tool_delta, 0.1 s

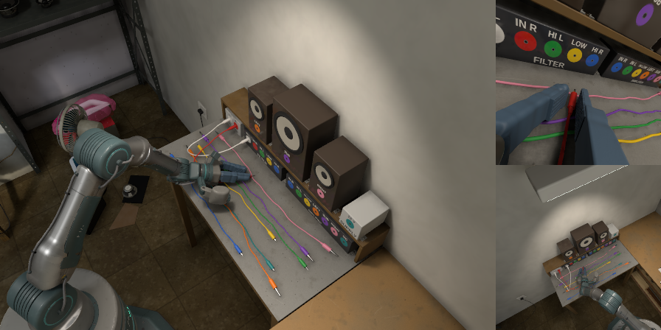R -42 1148 863, 92 37 16, 22 -13 -97, 17. Base. Camera 1167, -2 78 62, 100 3 0

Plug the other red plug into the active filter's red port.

R496498501500500499483 B500500500
